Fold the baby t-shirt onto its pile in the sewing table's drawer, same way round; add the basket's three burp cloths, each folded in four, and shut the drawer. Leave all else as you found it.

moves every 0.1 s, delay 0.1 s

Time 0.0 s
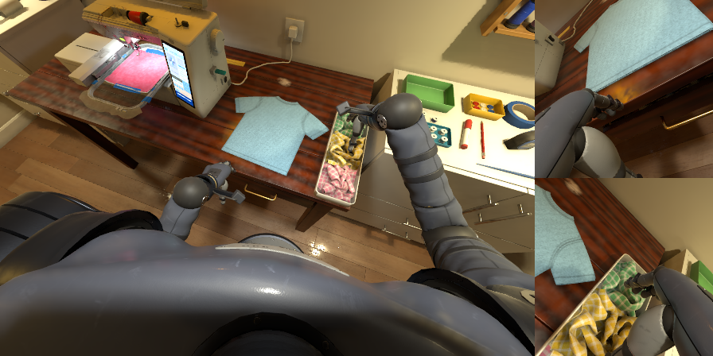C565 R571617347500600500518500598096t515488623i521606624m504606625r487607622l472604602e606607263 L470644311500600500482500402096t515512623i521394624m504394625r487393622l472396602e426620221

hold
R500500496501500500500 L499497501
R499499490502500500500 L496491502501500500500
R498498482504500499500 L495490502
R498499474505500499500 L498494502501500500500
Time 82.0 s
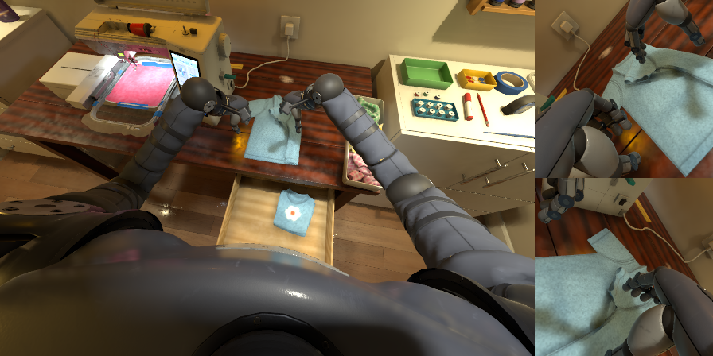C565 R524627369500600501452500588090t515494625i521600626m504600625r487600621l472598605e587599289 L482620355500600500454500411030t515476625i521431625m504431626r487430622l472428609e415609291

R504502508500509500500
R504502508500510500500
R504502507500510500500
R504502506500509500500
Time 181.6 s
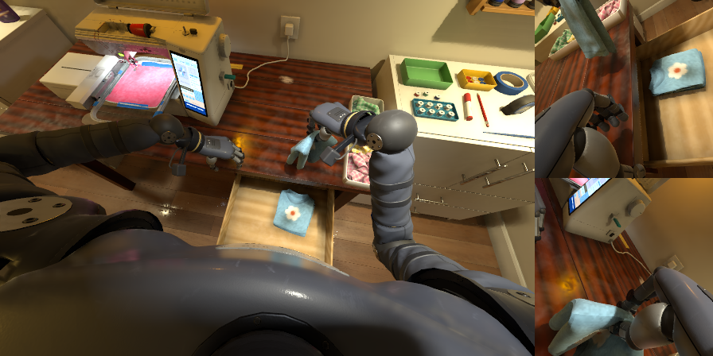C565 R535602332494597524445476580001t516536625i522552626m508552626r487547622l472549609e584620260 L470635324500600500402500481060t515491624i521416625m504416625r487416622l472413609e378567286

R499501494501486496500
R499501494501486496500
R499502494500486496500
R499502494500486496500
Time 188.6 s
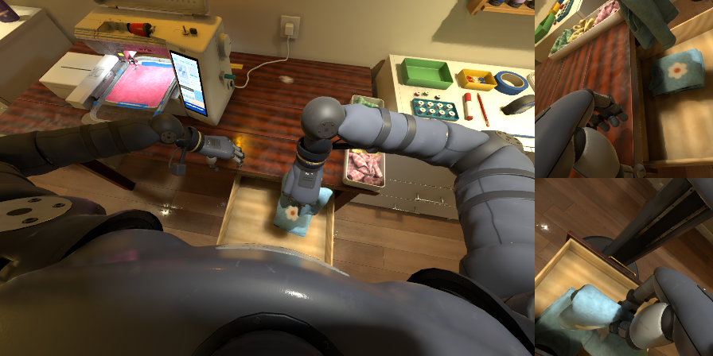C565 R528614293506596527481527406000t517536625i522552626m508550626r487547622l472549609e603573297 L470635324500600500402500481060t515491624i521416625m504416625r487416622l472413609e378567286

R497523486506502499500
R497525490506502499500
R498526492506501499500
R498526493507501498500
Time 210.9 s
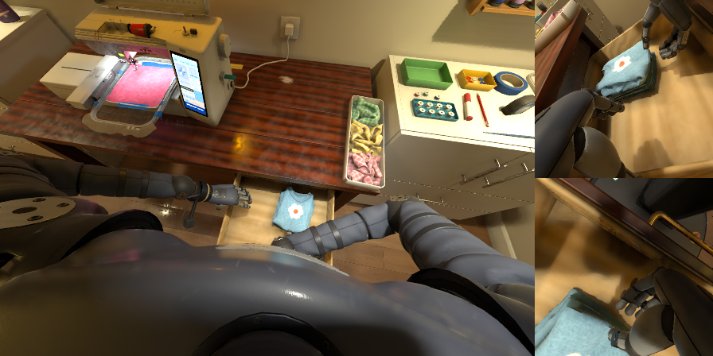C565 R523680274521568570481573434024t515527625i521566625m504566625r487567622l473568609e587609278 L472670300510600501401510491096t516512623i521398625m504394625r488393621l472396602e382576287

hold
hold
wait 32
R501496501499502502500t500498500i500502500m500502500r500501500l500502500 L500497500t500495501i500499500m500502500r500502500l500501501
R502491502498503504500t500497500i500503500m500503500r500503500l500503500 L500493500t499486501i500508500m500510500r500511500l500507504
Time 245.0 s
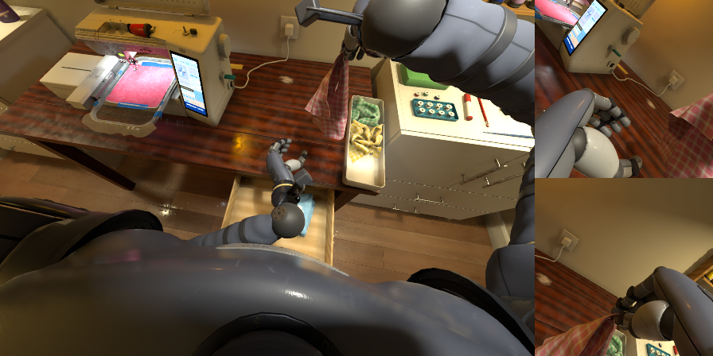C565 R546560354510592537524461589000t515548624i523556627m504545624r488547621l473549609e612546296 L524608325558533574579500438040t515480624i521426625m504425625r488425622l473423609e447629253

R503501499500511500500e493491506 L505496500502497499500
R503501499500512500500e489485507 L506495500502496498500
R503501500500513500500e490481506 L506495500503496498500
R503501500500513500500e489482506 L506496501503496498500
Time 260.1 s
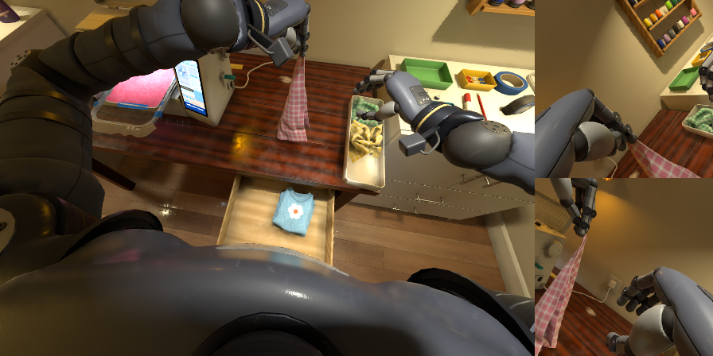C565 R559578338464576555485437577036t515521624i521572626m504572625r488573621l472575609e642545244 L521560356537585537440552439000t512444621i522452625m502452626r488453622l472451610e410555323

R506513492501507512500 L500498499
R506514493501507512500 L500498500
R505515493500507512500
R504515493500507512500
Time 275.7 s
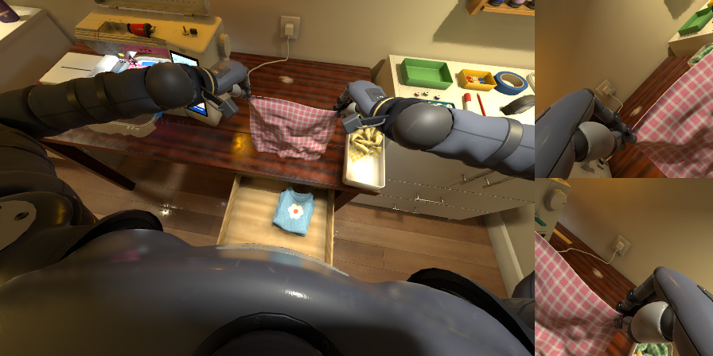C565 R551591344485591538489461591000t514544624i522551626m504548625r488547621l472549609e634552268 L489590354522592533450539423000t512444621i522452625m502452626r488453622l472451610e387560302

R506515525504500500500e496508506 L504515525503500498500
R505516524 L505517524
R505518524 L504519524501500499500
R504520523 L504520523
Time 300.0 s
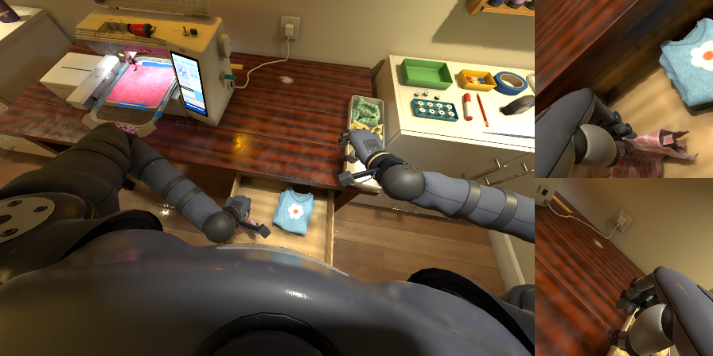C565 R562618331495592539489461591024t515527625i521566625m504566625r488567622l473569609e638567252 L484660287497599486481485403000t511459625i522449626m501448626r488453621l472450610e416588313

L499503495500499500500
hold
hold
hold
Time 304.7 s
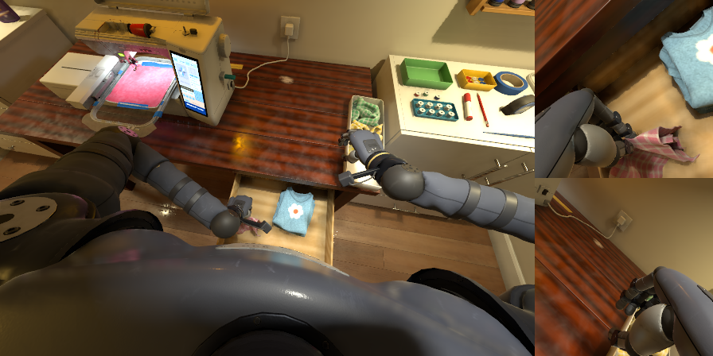C565 R562618331495592539489461591024t515527625i521566625m504566625r488567622l473569609e638567252 L485669292497599485482485403000t511459625i522449626m501448626r488453621l472450610e416589313

L503515517499500500500
L503516517
L503516517499500500500
L503516516e506499504
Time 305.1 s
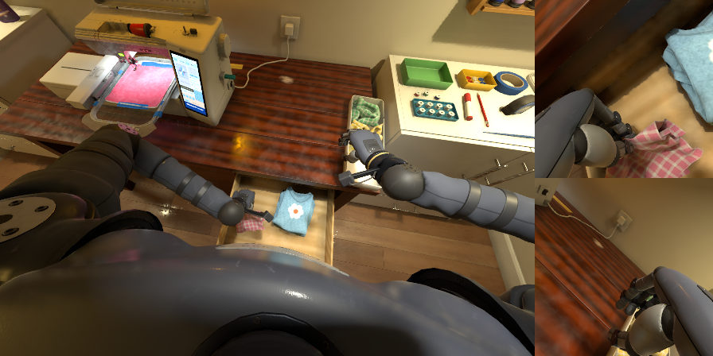C565 R562618331495592539489461591024t515527625i521566625m504566625r488567622l473569609e638567252 L486676300497599483482483403000t511459625i522449626m501448626r488453621l472450610e417589314

L503517516499500500500
L503518516498500501500
L503518515
L503518513499500500500
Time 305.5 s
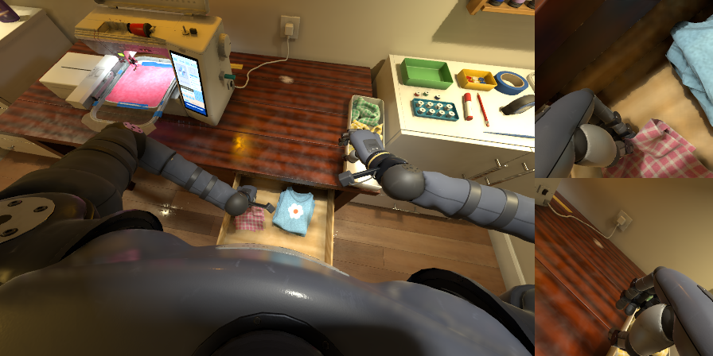C565 R562617331495592539489461591024t515527625i521566625m504566625r488567622l473569609e638567252 L487684307496598481482480404000t511459625i522449626m501448626r488453621l472450610e419589315

L502516511499500500500
L502513510499500500500e507501502
L501510507499500500500
L501507505
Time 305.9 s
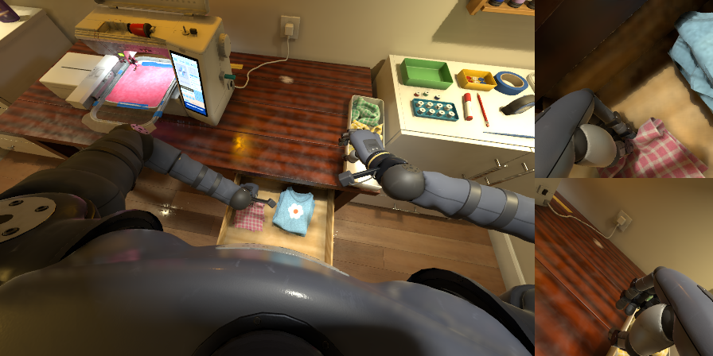C565 R562618331495592539489461591024t515527625i521566625m504566625r488567622l473569609e638567252 L488691312496598479483479404000t511459625i522449626m501448626r488453621l472450610e422590315

hold
hold
hold
L500501501499500500500
L501502502
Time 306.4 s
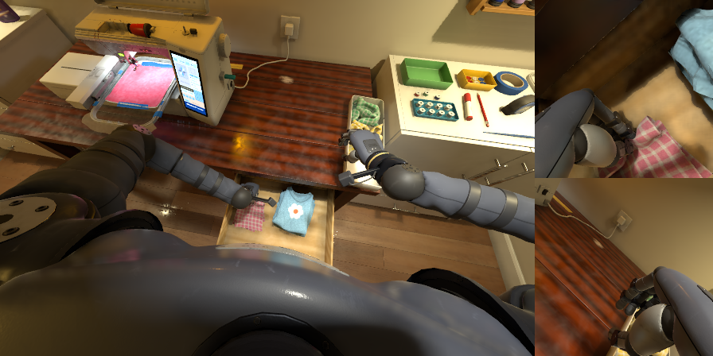C565 R562618331495592539489461591024t515527625i521566625m504566625r488567622l473569609e638567252 L489692312496598479482478404000t511459625i522449626m501448626r488453621l472450610e423591315

L502503503499500500500
L501504503498500500500
L501504503
L501502503499500500500
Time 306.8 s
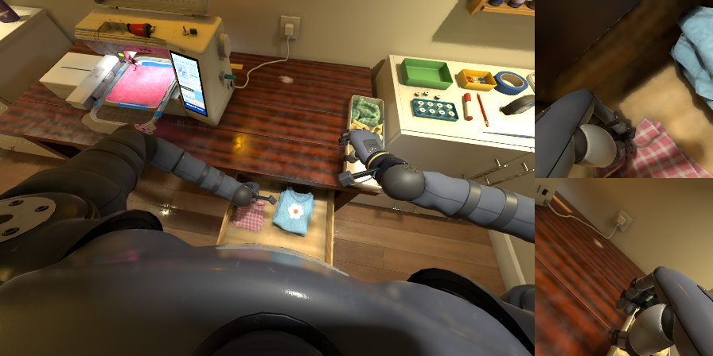C565 R562618331495592539489461591024t515527625i521566625m504566625r488567622l473569609e638567252 L489693314496597476483476405000t511459625i522449626m501448626r488453621l472450610e424591316

L501501501
hold
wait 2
Lt508465482i497520491m504510495r500498501l500499500
Lt506484492i499502498m503500497r499491501l499491501
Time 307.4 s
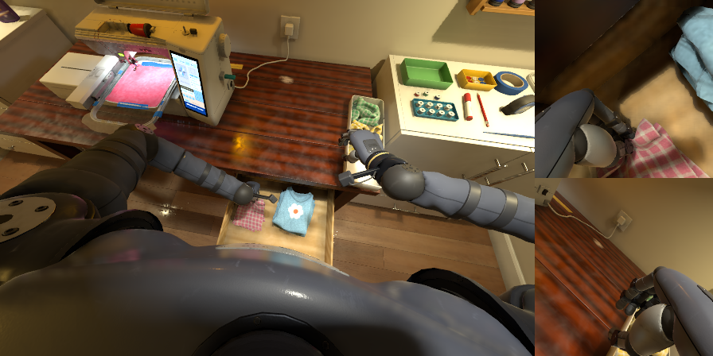C565 R562618331495592539489461591024t515527625i521566625m504566625r488567622l473569609e638567252 L489694314496597476482475405000t511459625i522449626m501448626r488453621l472450610e425591316

Lt504507499i499488500m501486500r499479502l499484501
Lt504517500i499482500m500487499r500484500l500483500
Lt504520501i499481499m500485500r501492499l501490499
Lt501513501i500489499m501493500r501494499l501494499
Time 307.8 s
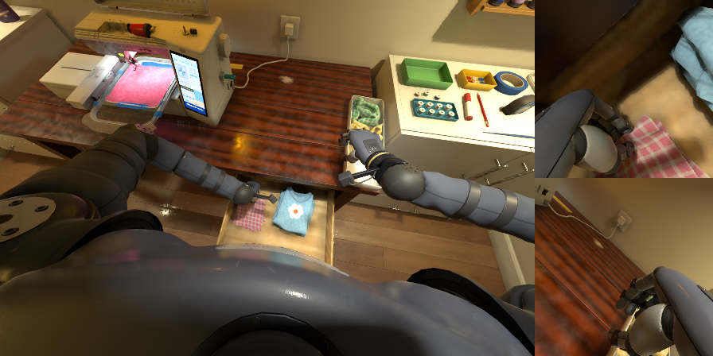C565 R562618331495592539489461591024t515527625i521566625m504566625r488567622l473569609e638567252 L489694314496597476482475405011t515465624i521440626m503437626r487436623l471436611e425591316

Lt500503500i500497499l501495499
Li500501500
hold
L500499500
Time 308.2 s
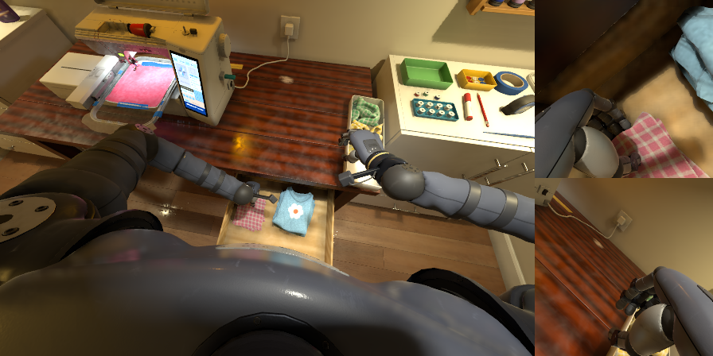C565 R562618331495592539489461591024t515527625i521566625m504566625r488567622l473569609e638567252 L489694314496597476483475405031t515476624i521430625m504430625r488430622l473429609e425591316

L500499501
L500498501
hold
L500499501
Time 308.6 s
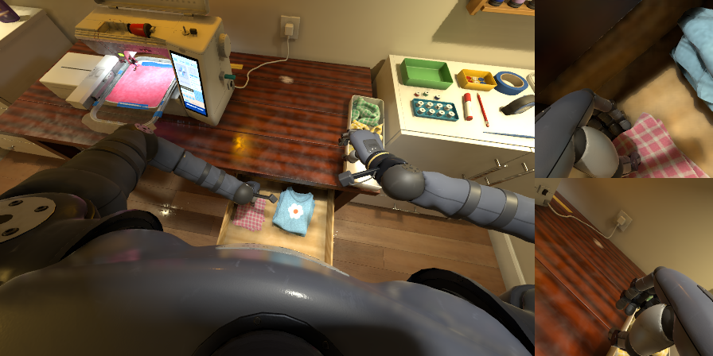C565 R562618331495592539489461591024t515527625i521566625m504566625r488567622l473569609e638567252 L489693314496597476483475405030t515476624i521431625m504430626r488430622l473428609e425591316

L500499501
hold
hold
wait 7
R505500498 L500493500501500500500
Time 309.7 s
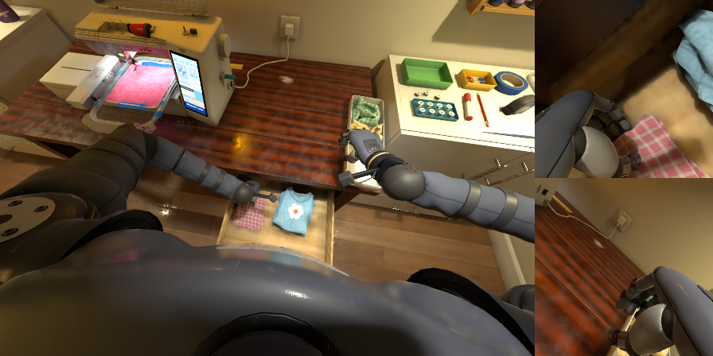C565 R562618331495592539489461591024t515527625i521566625m504566625r488567622l473569609e638567252 L489693315496597476483475405030t515476624i521431625m504430625r488430622l473428609e424590316

R510500496 L500486501502500500500
R513500493 L500479500503501500500e495489505
R515500492 L499474497503502499500e493487505
R515500492 L499469490505503499500e489488503
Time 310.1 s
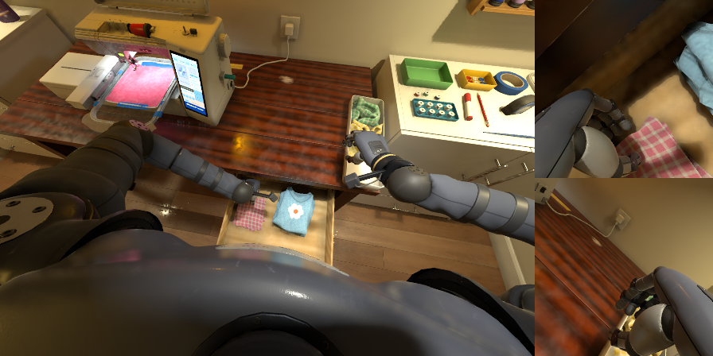C565 R566618329495592539489461591024t515527625i521566625m504566625r488567622l473569609e639565247 L489687315496598478482478404030t515476624i521431625m504430626r488430622l473428609e423588317

R514500492 L497465482506505499500e487490500
R513500492 L497462481507506498500e487489500
R512500492 L497461485506507498500e488487501
R512500493 L498460491505510498500e482486498
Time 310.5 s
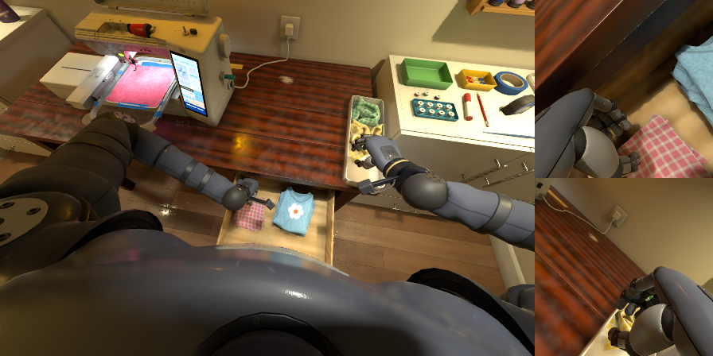C565 R573618326495592539489461591024t515527625i521566625m504566625r488567622l473569609e642561239 L489672309497599488475487404030t515476624i521431625m504430626r488430622l473428609e417583318

R512501494 L499459497504513498500e477484495
R511502494499500500500 L498458500504514498500e478477497
R511502494 L497459500504514498500e480472499
R511502494499502500500 L497461500504514498500e480470498
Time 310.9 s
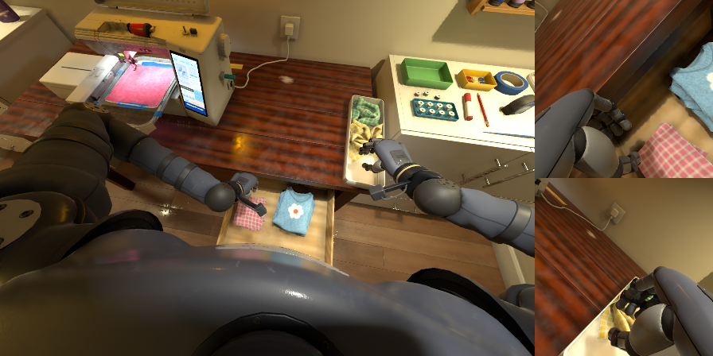C565 R578618323495592539489461591024t515527625i521566625m504566625r488567622l473569609e643557233 L488654307499600495458495409030t515476624i521431625m504430626r488430622l473428609e408574317

R511503494499505500500 L497463503504513498500e476475491
R510502494497509500500 L496465512504511498500e472477485
R510502494496512500500 L495467521503509497500
R509501496496512500500 L495471528503508497500
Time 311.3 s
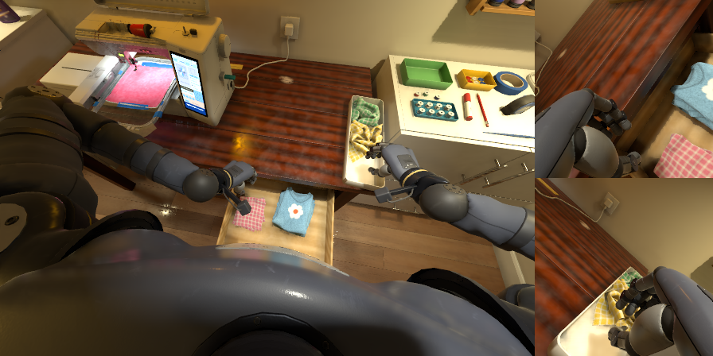C565 R583620320498593536496464593024t515527625i521566625m504566625r488567622l473569609e643556230 L486637310501600502441503419030t515476624i521431625m504430626r488430622l473428609e398563313

R508501496496511500500 L495476532503507498500
R507501497497509500500 L495481531502506498500
R505501498498507500500 L496485526501505498500
R503500498498505500500 L497489520501503499500
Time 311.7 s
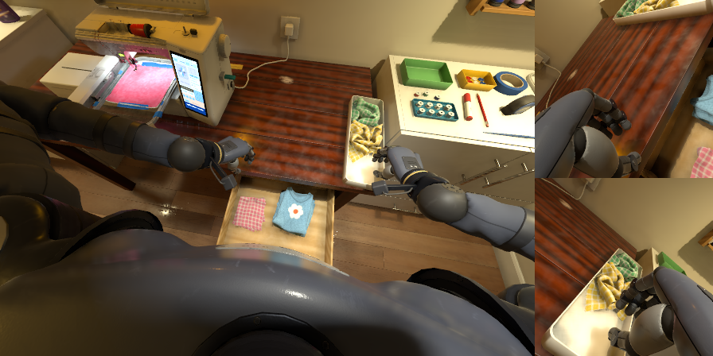C565 R587620318503595531512469594024t515527625i521566625m504566625r488567622l473569609e643557231 L484626323505600506433508427030t515476624i521431625m504430626r488430622l473428609e389551307

R502500499499503500500 L498493514501502499500e497490498
L499497507
L500499502
hold
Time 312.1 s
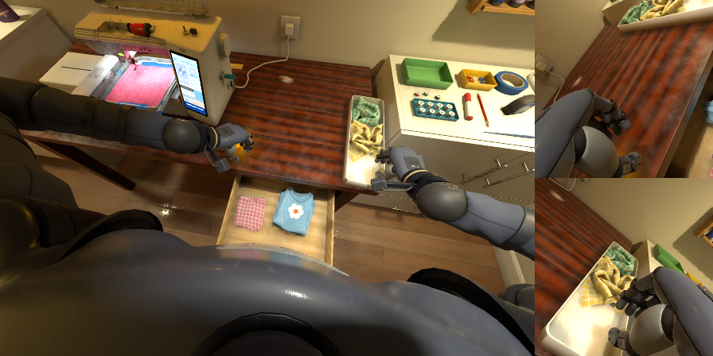C565 R588620317505595530517470594024t515527625i521566625m504566625r488567622l473569609e643557232 L483622329507600507430510429030t515476624i521431625m504430626r488430622l473428609e387547305

R500500499
L500501499t500503500i500497500m500497500r500497500l500497500
R500500500499501500500 L502503495500499500500
L505506490499497501500
R500500500 L508511483498496502500
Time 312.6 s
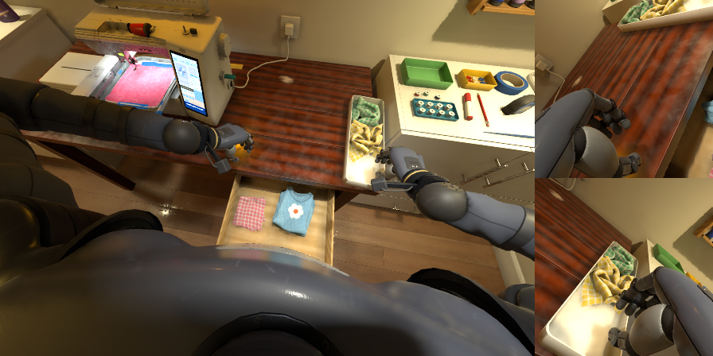C565 R588620317505596529517471594024t515527625i521566625m504566625r488567622l473569609e643557232 L484623329507600507431510429034t515478624i521429625m504428626r488428622l473426609e388547306

L511515478498495502500
L512520474498492502500
L512526472497490503500
L508532474496489503500e531534516
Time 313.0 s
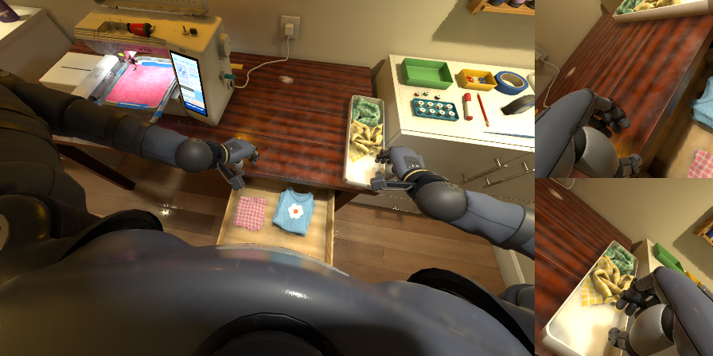C565 R588620317505596529517471594024t515527625i521566625m504566625r488567622l473569609e643557232 L488629320504600504437505422036t515479624i521428625m504427626r488427622l473425609e395555312

L503535480497488502500e525533509
L499537484498486501500e519536501
L496539487499485501500e516537496
L496540491499485501500e514535493
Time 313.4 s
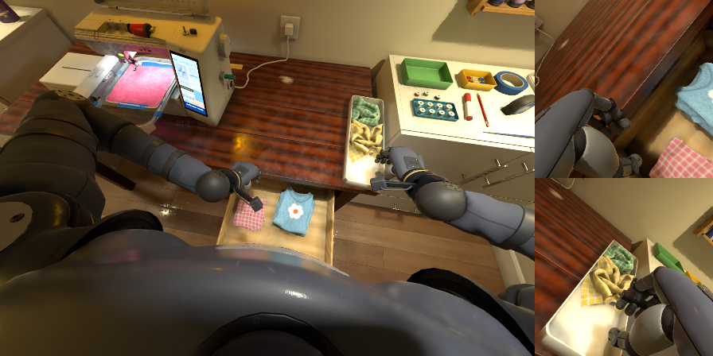C565 R588620317505596529517471594024t515527625i521566625m504566625r488567622l473569609e642557232 L490645310500600499453500412036t515479624i521428625m504427626r488427622l473425609e406571316

L497541493499485501500e513534491
L497542496500487500500e512529491
L497543499500490500500e511525491
L498543503500494500500e510521492
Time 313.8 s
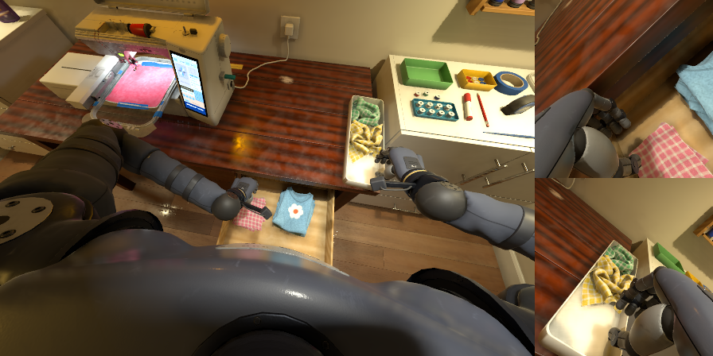C565 R588620317505596529517471594024t515527625i521566625m504566625r488567622l473569609e642557232 L488663307500600498474498403036t515479624i521428625m504427626r488427622l473425609e412586313

L500542506500497500500e510517493
L500536508500498500500e509514494
L500529508500498500500e508511496
L500521507
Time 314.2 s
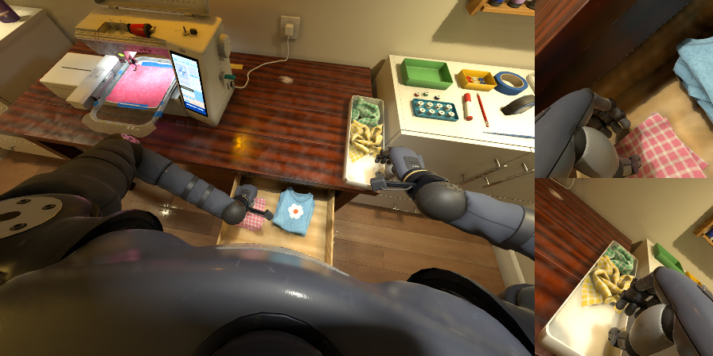C565 R588620317505596529517471594024t515527625i521566625m504566625r488567622l473569609e643557232 L488682309500600498481498402036t515479624i521428625m504427626r488427622l473425609e417594310

L500515505500499500500
L500508503
hold
hold
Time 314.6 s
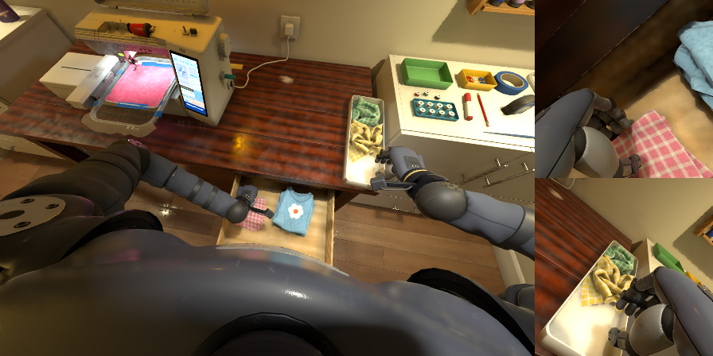C565 R588620317505596529517471594024t515527625i521566625m504566625r488567622l473569609e643557232 L488689311500600498482498402036t515479624i521428625m504427626r488427622l473425609e419597309

L500501500
L500503500
L500504500
L500505500
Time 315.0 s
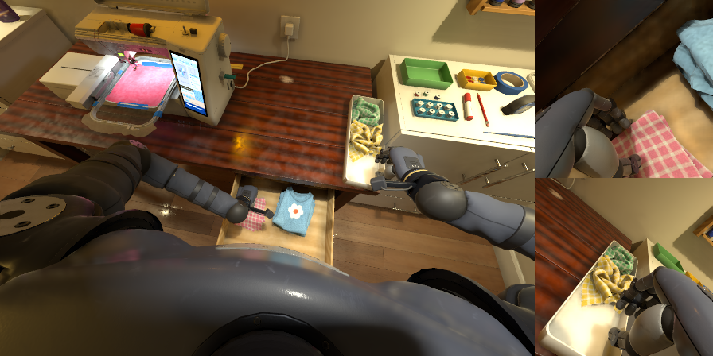C565 R588620317505596529517471594024t515527625i521566625m504566625r488567622l473569609e643557232 L488690311500600498482498402036t515479624i521428625m504427626r488427622l473425609e419597308

L500507500
L500509500
L500508500
L500507500
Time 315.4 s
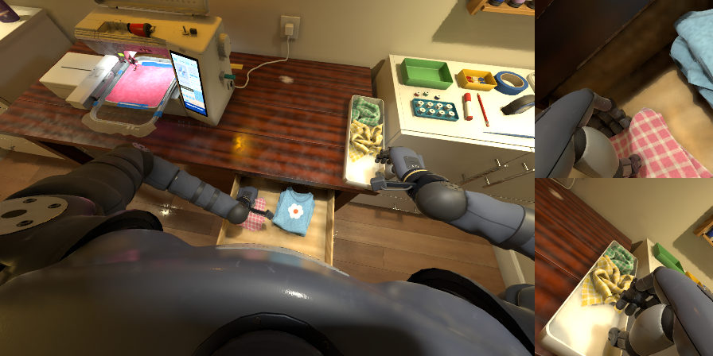C565 R588620317505596529517471594024t515527625i521566625m504566625r488567622l473569609e643557232 L488693311500600498482498402036t515479624i521428625m504427626r488427622l473425609e420598308

L499505500
L500503499e503500501
L500502500
hold
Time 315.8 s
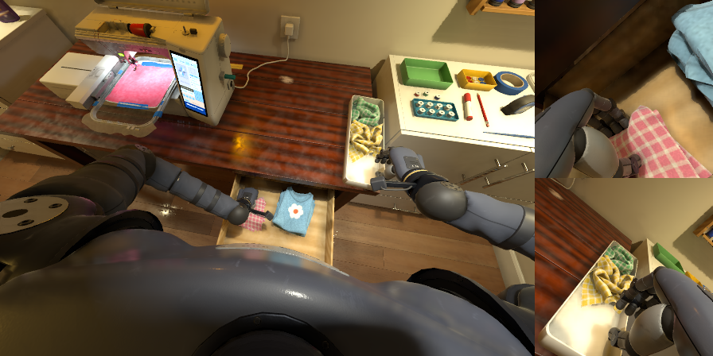C565 R588620317505596529517471594024t515527625i521566625m504566625r488567622l473569609e643557232 L488695311500600498482498402036t515479624i521428625m504427626r488427622l473425609e421599307

hold
hold
L500502499502500499500
L500503499504500499500
L500502499
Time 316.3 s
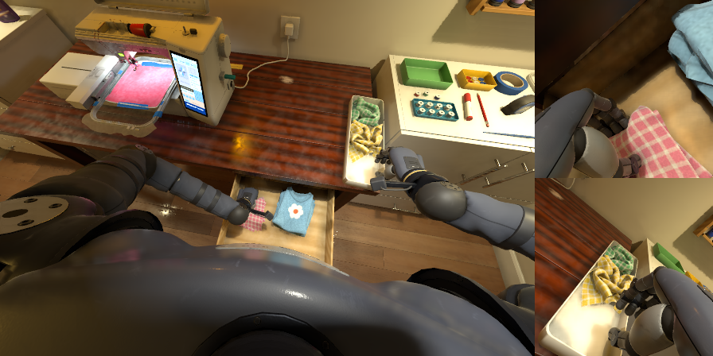C565 R588620317505596529517471594024t515527625i521566625m504566625r488567622l473569609e643557232 L488696311500600499482499402036t515479624i521428625m504427626r488427622l473425609e421600307

hold
hold
Lt500495501i500505500m500505500r500506500l500505500
L499502500501500500500
Li500505500m500506500r500506500l500505500
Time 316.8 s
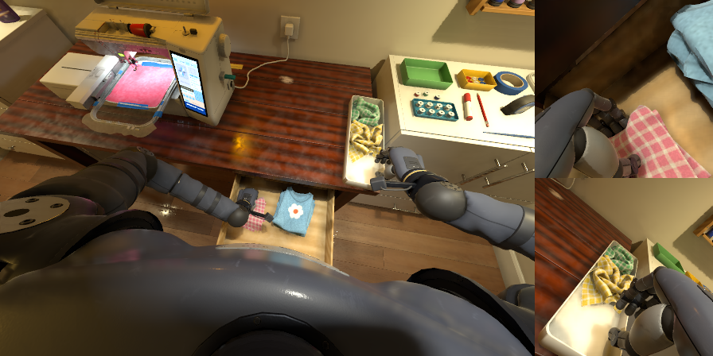C565 R588620317505596529517471594024t515527625i521566625m504566625r488567622l473569609e643557232 L488696311500600501482501402034t514478624i521429625m504428626r488428622l473426609e421601306

Lt501493500i500505500m500506500r500506500l500505500
Lt501492499i500505500m500506500r500506500l500505500
Lt501492499i500506500m500506500r500506500l500505500
Lt501492499i500506500m500506500r500506500l500505500
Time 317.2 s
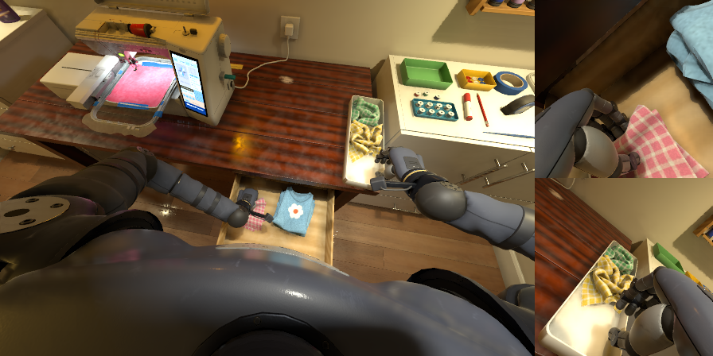C565 R588620317505596529517471594024t515527625i521566625m504566625r488567622l473569609e642557233 L488695311500600501482501402023t514474625i521436626m504436626r488437622l472433609e421601306

Li500506500m500506500r500506500l500505500
Lt501494500i500506500m500506500r500506500l500505500
Lt501494500i500506500m500506500r500506499l500505500
Lt501499499i500507499m500506499r500506499l500505500
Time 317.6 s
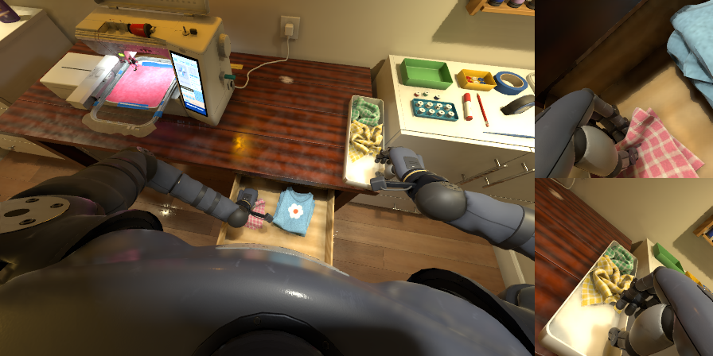C565 R588620317505596529517471594024t515527625i521566625m504566625r488567622l473569609e642557233 L488695311500600502482502402011t514470625i521443626m504444626r488444622l472440609e421601306

Lt501499499i500507499m500506499r500506500l500505500
Li500507498m500506499r500505500l500505500
Li500506499m500505500l500505500
Lt502483496i499508497m500503498l501505500
